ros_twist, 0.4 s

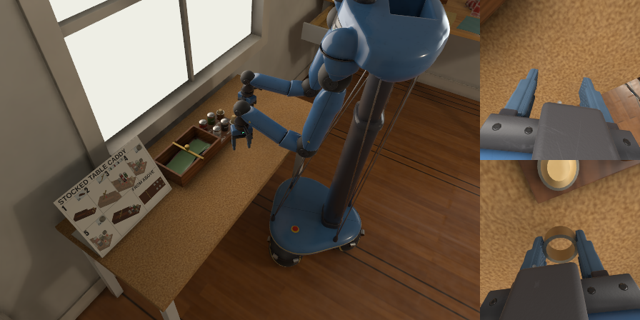R 467 -181 823, 0 0 -100, 87 -50 0, 44. L 421 138 882, 0 0 -100, -90 -43 0, 62. Base. Camera 164 1269 2050, 15 -66 -74, -97 -24 1

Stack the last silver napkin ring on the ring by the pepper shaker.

right_twist: {linear: {x: 0.022, y: 0.026, z: 0.093}, angular: {x: -0.01, y: 0.01, z: 0.01}}
right_gripper: {position: 0.035}
left_twist: {linear: {x: 0.000, y: 0.000, z: 0.000}, angular: {x: 0.00, y: 0.00, z: 0.00}}
left_gripper: {position: 0.062}
cmd_vel: {linear: {x: 0.000, y: 0.000}, angular: {z: 0.000}}
